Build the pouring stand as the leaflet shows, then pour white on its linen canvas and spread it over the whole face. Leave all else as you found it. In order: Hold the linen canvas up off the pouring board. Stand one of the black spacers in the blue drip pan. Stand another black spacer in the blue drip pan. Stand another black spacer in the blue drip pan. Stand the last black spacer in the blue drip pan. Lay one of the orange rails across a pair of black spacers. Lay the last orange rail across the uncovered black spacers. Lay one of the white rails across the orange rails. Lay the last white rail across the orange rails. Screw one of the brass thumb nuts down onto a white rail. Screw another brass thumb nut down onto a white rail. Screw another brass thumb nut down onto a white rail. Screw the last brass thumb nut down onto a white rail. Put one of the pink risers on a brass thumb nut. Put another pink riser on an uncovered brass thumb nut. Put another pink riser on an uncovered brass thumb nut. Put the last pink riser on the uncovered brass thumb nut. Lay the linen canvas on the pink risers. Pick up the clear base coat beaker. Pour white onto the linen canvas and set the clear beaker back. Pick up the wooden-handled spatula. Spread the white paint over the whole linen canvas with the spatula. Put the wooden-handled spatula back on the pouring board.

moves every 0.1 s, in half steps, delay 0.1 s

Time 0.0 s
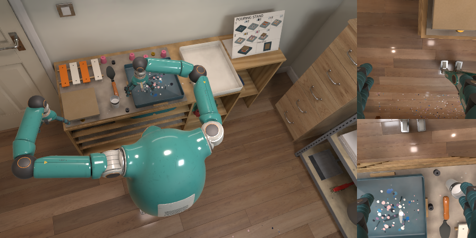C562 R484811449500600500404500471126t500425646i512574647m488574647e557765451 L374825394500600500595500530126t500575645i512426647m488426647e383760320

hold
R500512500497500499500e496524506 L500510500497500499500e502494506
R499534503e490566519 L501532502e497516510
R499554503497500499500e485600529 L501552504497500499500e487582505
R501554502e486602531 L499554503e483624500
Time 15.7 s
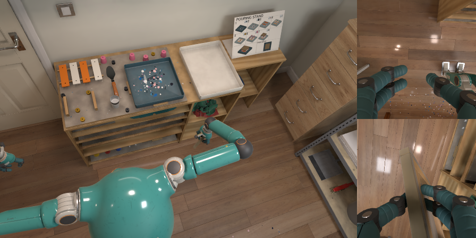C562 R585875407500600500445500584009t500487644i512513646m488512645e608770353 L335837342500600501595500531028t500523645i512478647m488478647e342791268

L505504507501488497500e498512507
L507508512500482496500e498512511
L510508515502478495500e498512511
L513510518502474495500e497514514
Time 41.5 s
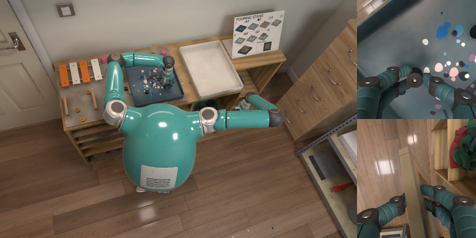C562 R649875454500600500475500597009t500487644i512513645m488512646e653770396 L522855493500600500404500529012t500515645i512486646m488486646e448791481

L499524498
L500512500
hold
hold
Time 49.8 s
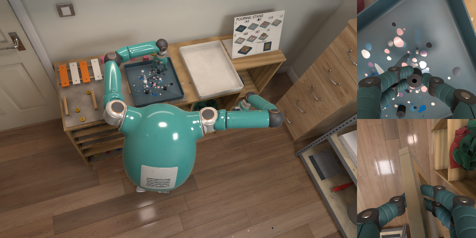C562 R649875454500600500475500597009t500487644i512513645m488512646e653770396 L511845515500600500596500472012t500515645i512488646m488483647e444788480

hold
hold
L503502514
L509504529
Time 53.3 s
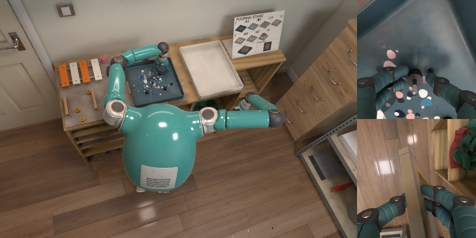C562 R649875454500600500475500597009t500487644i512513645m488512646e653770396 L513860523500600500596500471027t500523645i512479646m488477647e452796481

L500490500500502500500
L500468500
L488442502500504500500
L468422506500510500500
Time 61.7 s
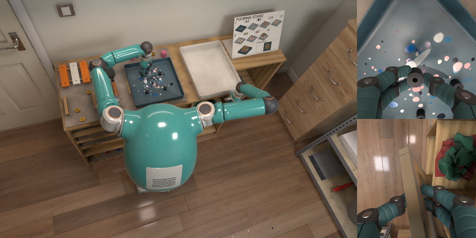C562 R637875472500600500462500593009t500487644i512513645m488512646e649770415 L488847509500600500555500584014t500516645i512484646m488486646e426789468

L471506520
L473506519
L482508513
L491510505
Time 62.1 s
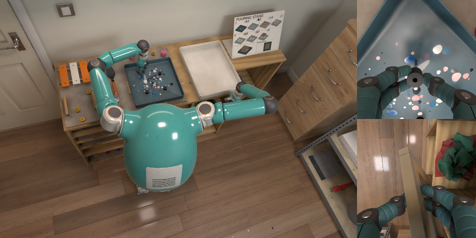C562 R637875472500600500462500593009t500487644i512513645m488512646e649770415 L483848513500600500555500584014t500516645i512484646m488486646e424790467

L498512501
L500512500t500484493m500511496
L500508500
L500504500
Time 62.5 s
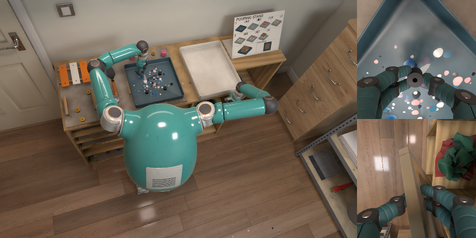C562 R637875472500600500462500593009t500487644i512513645m488512646e649770415 L482850513500600500555500584013t500516645i512484646m488485646e424791467

hold
hold
L500514500
L500530500
L500540500
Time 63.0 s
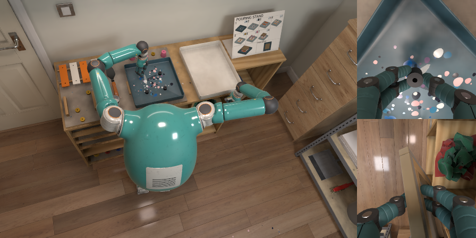C562 R637875472500600500462500593009t500487644i512513645m488512646e649770415 L482852513500600500555500584013t500516645i512484646m488485646e424792467

L500538500
L500532500
L502522499
L502512499
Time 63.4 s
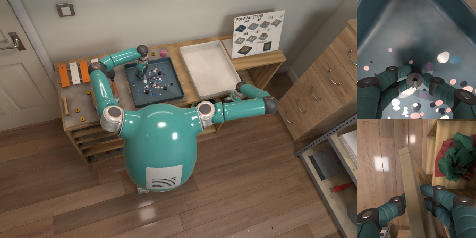C562 R637875472500600500462500593009t500487644i512513645m488512646e649770415 L482860513500600500555500584013t500516645i512484646m488485646e424796467

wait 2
Lt500488495i500510497m500509497
Lt500496498i500503499m500503499
Lt500501500i500499500m500499500
Lt500502500i500498500m500498500
Lt500503500i500497500m500497500
Lt500504500i500496500m500496500
Lt500512500i500488500m500488500
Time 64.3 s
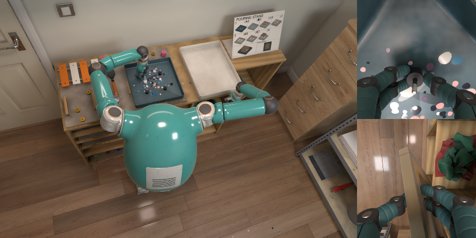C562 R637875472500600500462500593009t500487644i512513645m488512646e649770415 L482861513500600500555500584019t500518645i512482647m488483647e424797467

Lt500516500i500484500m500483500
Li500487500m500486500
hold
hold
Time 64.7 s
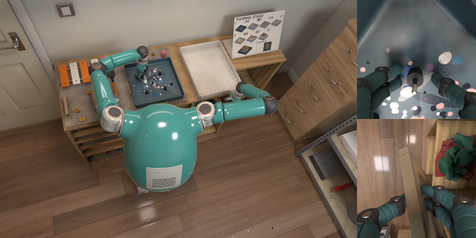C562 R637875472500600500462500593009t500487644i512513645m488512646e649770415 L483861513500600500555500584047t500533645i512468647m488469647e424797467

hold
L498496501
L496476500
L489454498
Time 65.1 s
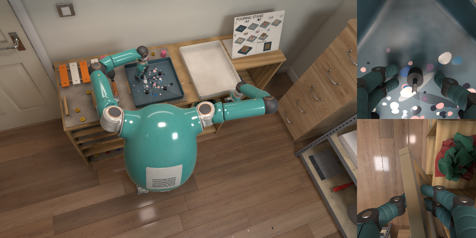C562 R637875472500600500462500593009t500487644i512513645m488512646e649770415 L482860513500600500555500584053t500535645i512465647m488466647e424796467

L457438495500506500500
L421436494500510500500
L390458492500516500500
L376486489500520500500
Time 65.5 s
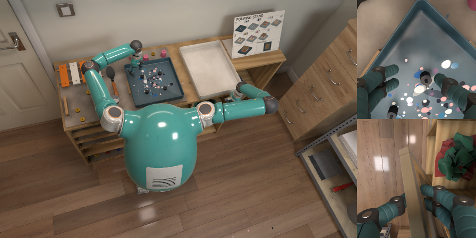C562 R637875472500600500462500593009t500487644i512513645m488512646e649770415 L470848512500600500559500581053t500535645i512465647m488466647e416790464

L371500487498520501500
L370500489500520500500
L372500489500520500500
L370500489500522500500
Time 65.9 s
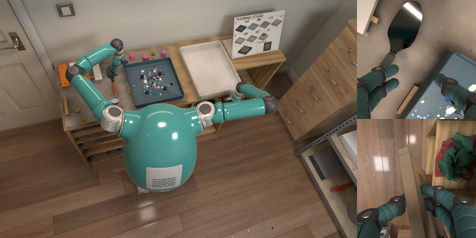C562 R637875472500600500462500593009t500487644i512513645m488512646e649770415 L443847510500600500570500571053t500535645i512465647m488466647e399788452

L370500489500522500500
L369500488498520501500e457486443
L372500489498520501500e466484451
L370500489500520500500
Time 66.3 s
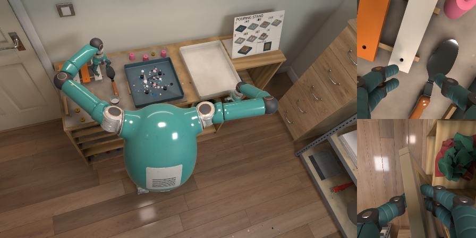C562 R637875472500600500462500593009t500487644i512513645m488512646e649770415 L415847507500600500580500560053t500535645i512465647m488466647e388786439

L370500489501520502500
L369500488501518502500
L372500489500518500500
L370500489500520500500
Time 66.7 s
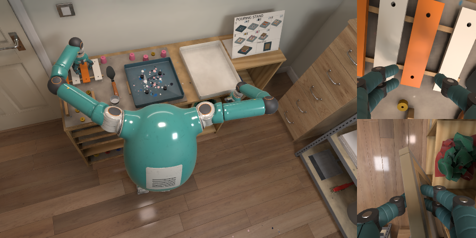C562 R637875472500600500462500593009t500487644i512513645m488512646e649770414 L387847505500600500588500548053t500535645i512465647m488466647e383785431

L376500489501520502500
L382502489501518502500
L412508493501516502500
L445516495501512502500
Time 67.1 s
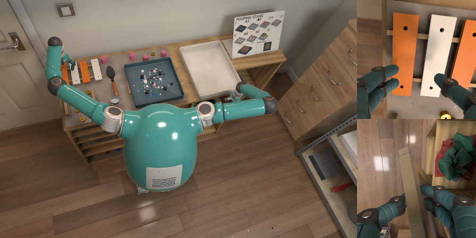C562 R637875472500600500462500593009t500487644i512513645m488512646e649770415 L361848502501600500593499536053t500535645i512465647m488466647e383786430

L474512499501508502500
L492504501
L498500501
hold
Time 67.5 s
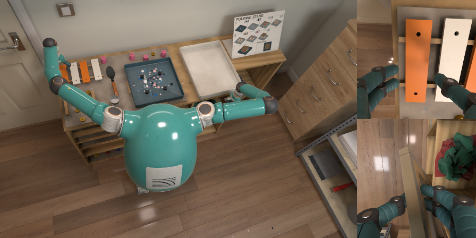C562 R637875472500600500462500593009t500487644i512513645m488512646e649770415 L356849502500600500595500531053t500535645i512465647m488466647e384788432

L500502500
L500516500
L500532500500498500500
L500544500
L500546500
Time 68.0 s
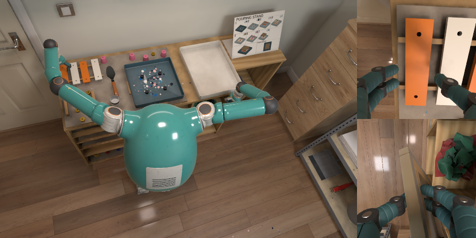C562 R637875472500600500462500593009t500487644i512513645m488512646e649770415 L356853502500600500595500532053t500535645i512465647m488466647e384789433

L500540500
L500526500
L500514500
L500504500
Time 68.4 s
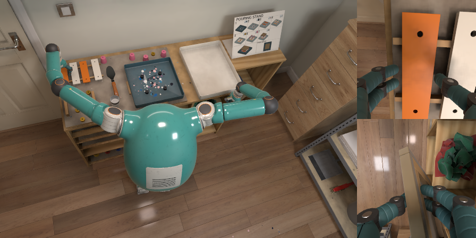C562 R637875472500600500462500593009t500487644i512513645m488512646e649770415 L356861502500600500595500532053t500535645i512465647m488466647e385793433

hold
hold
Lt500495500i500505500m500505500
hold
Lt500495500i500505500m500505500
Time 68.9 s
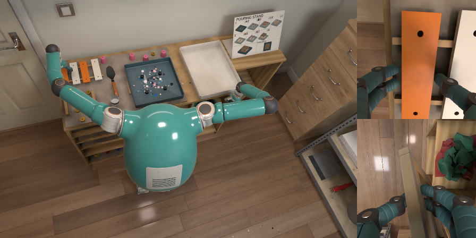C562 R637875472500600500462500593009t500487644i512513645m488512646e649770415 L356862502500600500595500532051t500535645i512466647m488466647e385793433

Lt500495500i500506500m500505500
Lt500499500i500506500m500505500
Lt500496499i500504499m500504499
Lt500485496i500510497m500510497
Lt500475492i500516495m500516495
L502488499t500474491i500518495m500518495
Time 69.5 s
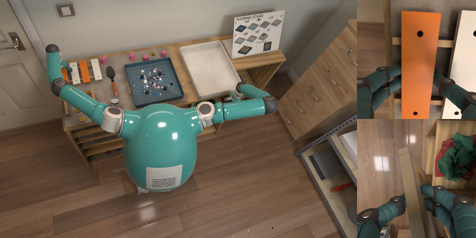C562 R637875472500600500462500593009t500487644i512513645m488512646e649770415 L356861502500600500595500532042t500531645i512472647m488472647e385793433

L504468500t500474490i500520494m500519494
L523444500500506500500t500474491m500520494
L554428497500514500500t500475491
L587436497500524500500
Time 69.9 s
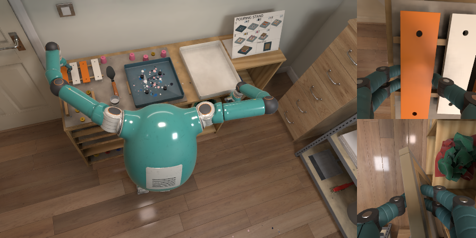C562 R637875472500600500462500593009t500487644i512513645m488512646e649770415 L358855502500600500595500530040t500529645i512472647m488472646e384790432

L609466495497532499500e492470478
L623490496497538499500e496482491
L625498496499540498500e499492498
L626500495499540498500e503496503
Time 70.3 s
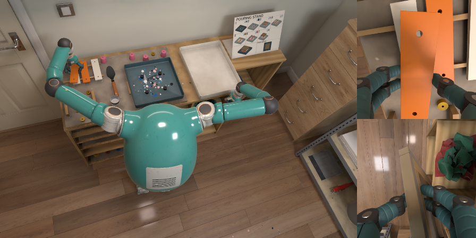C562 R637875472500600500462500593009t500487644i512513645m488512646e649770415 L380847501499600500600501509040t500529645i512472647m488472646e381784427

L626498495499538498500
L626500495499538498500
L626504495499540498500
L626500495499540498500
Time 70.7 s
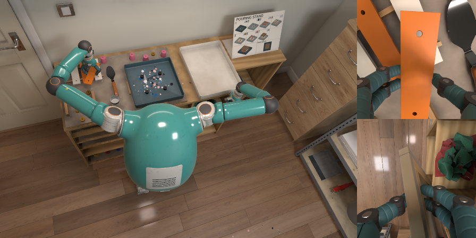C562 R637875472500600500462500593009t500487644i512513645m488512646e649769415 L407847500499600500598501480040t500529645i512472647m488472646e383784430

L626498495499538498500
L625498498500538500500
L625500496500536500500e544508560
L626500495499536498500e549506561
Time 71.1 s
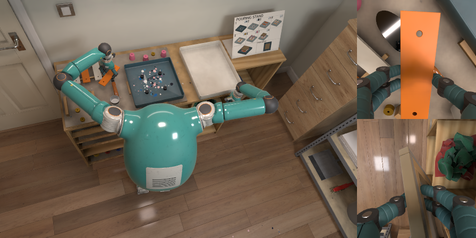C562 R637875472500600500462500593009t500487644i512513645m488512646e649770415 L434847499499600500588501452040t500529645i512472647m488472646e389787440

L626500495499536498500
L625498496499536498500
L625500496500536500500
L625500496500536500500
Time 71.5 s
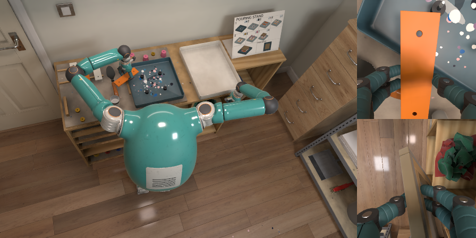C562 R637875472500600500462500593009t500487644i512513645m488512646e649770415 L461847498500600500572500431040t500529645i512472647m488472646e401789453

Ri500482492 L627500497501536497500
L623500496499534498500
L618500496500534500500
L599504495502532499500
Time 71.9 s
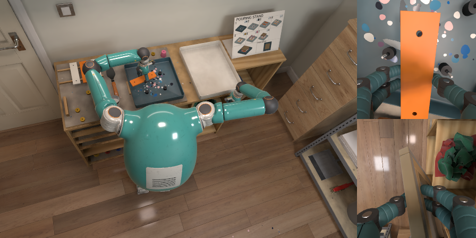C562 R637875472500600500462500593009t500487644i512513645m488512646e649770415 L488847497500600500551500414040t500529645i512472647m488472646e421791466

L569512495502528499500
L536514499499520498500
L513508499
L502502499
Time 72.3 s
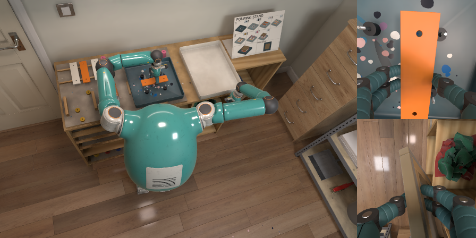C562 R637875472500600500462500593009t500487644i512513645m488512646e649770415 L504849496500600500533500406040t500529645i512472647m488472646e434792470

hold
hold
L503502486
L508504471
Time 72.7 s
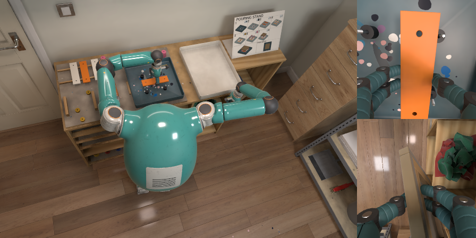C562 R637875472500600500462500593009t500487644i512513645m488512646e649770415 L504849496500600500532500405040t500529645i512472647m488472646e434793470

L512506463
L512506463
L509508473
L505510485
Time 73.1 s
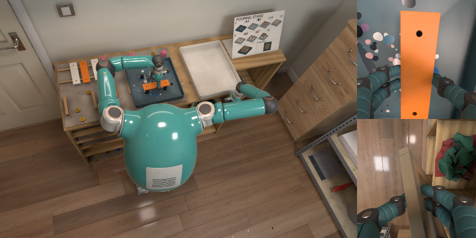C562 R637875472500600500462500593009t500487644i512513645m488512646e649770415 L507850489500600500532500405040t500529645i512472647m488472646e434793470

L502514495
L500514500
L500510500
hold
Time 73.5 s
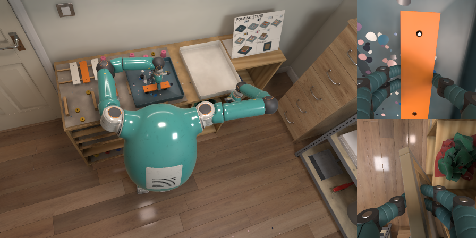C562 R637875472500600500462500593009t500487644i512513645m488512646e649770415 L507853488500600500532500405040t500529645i512472647m488472646e434795470

hold
hold
L500512500
L500526500
L498528501
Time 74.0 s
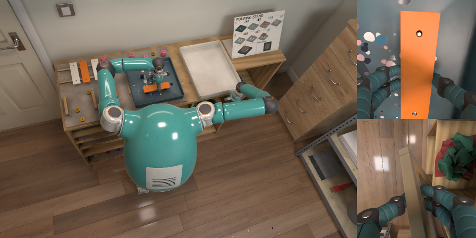C562 R637875472500600500462500593009t500487644i512513645m488512646e649770415 L507855488500600500532499405040t500529645i512472647m488472646e434796470

L498518501e502502499
L500510500
hold
hold
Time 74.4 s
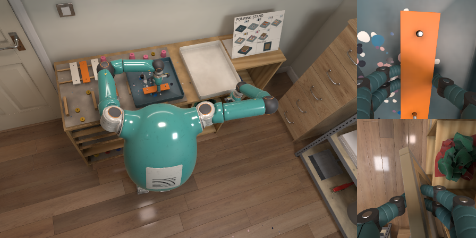C562 R637875472500600500462500593009t500487644i512513645m488512646e649770415 L507859488500600500532500405040t500529645i512472647m488472646e434797470

hold
Lt500487497i500510498m500510498
Lt500499500i500501500m500501500
Lt500501500i500499500m500499500
L500502500501500502500t500502500i500497500m500497500
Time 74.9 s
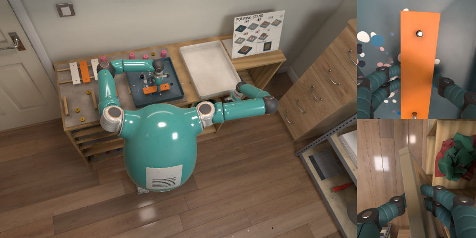C562 R637875472500600500462500593009t500487644i512513645m488512646e649770415 L507859488500600500532500405042t500530645i512471647m488471647e434797470

Lt500503500i500496500m500496500
Lt500504500i500495500m500495500
Lm500497500
Li500498500
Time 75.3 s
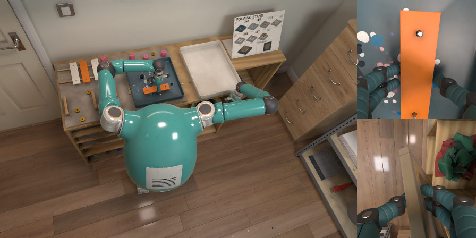C562 R637875472500600500462500593009t500487644i512513645m488512646e649770415 L507859488500600500532500405050t500534645i512467647m488467647e435797470

hold
hold
L498486501
L496466500
L476446505500494500500
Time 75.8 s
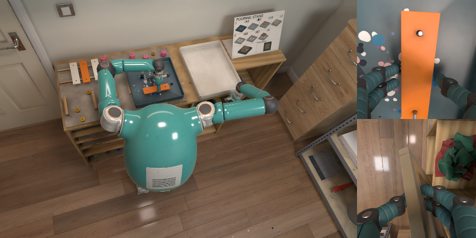C562 R637875472500600500462500593009t500487644i512513645m488512646e649770415 L507857488500600500532500405052t500535645i512466647m488466647e435797470

L442434511500482500500
L409444519500470500500
L387472524500460500500
L377494525500452500500
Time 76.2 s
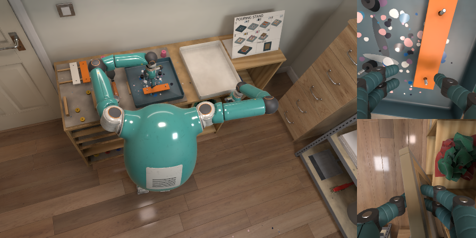C562 R637875472500600500462500593009t500487644i512513645m488512646e649770415 L493845491500600501547501412052t500535645i512466647m488466647e425790467

L375502526500450500500
L375500526500452500500
L375500526498452501500
L375500526498452501500
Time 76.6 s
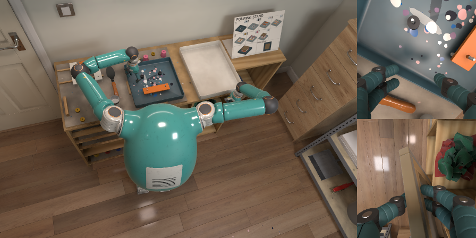C562 R637875472500600500462500593009t500487644i512513645m488512646e649770415 L466845496500600500575500434052t500535645i512466647m488466647e405789456

L375500526500452500500
L375500526501452502500
L375500526501454502500e461484455
L375500526501456502500
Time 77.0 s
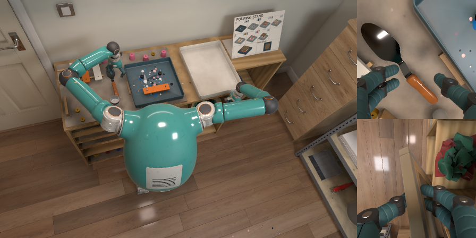C562 R637875472500600500462500593009t500487644i512513645m488512646e649770415 L439845502500600500594500465052t500535645i512466647m488466647e393787445

L375500526501456502500
L375502526500454500500
L375500526500454500500
L377502525501456502500
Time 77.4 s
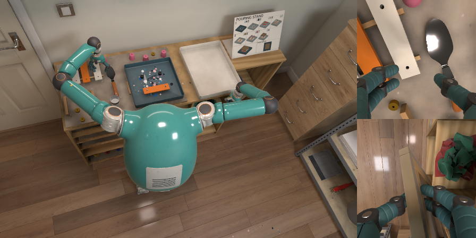C562 R637875472500600500462500593009t500487644i512513645m488512646e649770415 L412845507501600500600499498052t500535645i512466647m488466647e388785438

L383504525501458502500
L405512521501462502500
L437524513501472502500
L468526506501484502500
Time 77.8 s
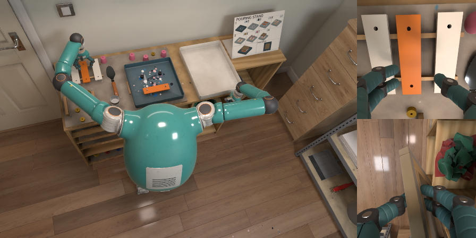C562 R637875472500600500462500593009t500487644i512513645m488512646e649770415 L390847512501600500596500527052t500535645i512466647m488466647e387787437

L488514502
hold
hold
L500500500
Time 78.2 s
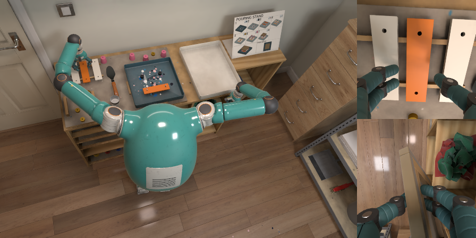C562 R637875472500600500462500593009t500487644i512513645m488512646e649770415 L387850513500600500595500532052t500535645i512466647m488466647e388788438

L501512502
L506530504
L508542503500498500500
L505544502
